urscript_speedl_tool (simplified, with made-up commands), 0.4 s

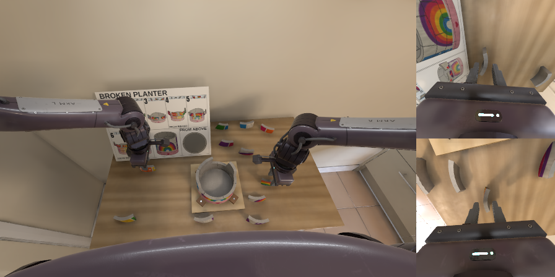R 246 637 253, 3 100 0, 0 0 100, 30. L -248 632 314, -12 99 -1, 3 -1 -100, 30. Base. Camera 702, 0 82 57, 100 0 0

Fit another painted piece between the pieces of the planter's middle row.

right: speedl(in_tool([-0.002, -0.001, 0.001, 0.00, 0.00, 0.00]), a=5)
right: rq_move(185)
left: speedl(in_tool([0.001, 0.000, 0.002, 0.00, 0.00, 0.00]), a=5)
left: rq_move(186)
set_base([0.000, 0.000, 0.000])
